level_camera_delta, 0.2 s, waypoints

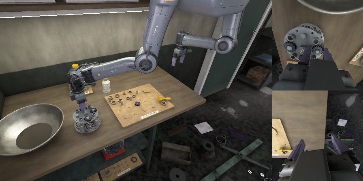R 360 517 1098, 0 100 0, 77 0 64, 94. L -286 596 622, 1 100 0, -50 0 87, 43. Base. Camera 1519, 2 60 80, 100 -4 0

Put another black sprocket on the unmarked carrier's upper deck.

L500500500500500500508 B500500500
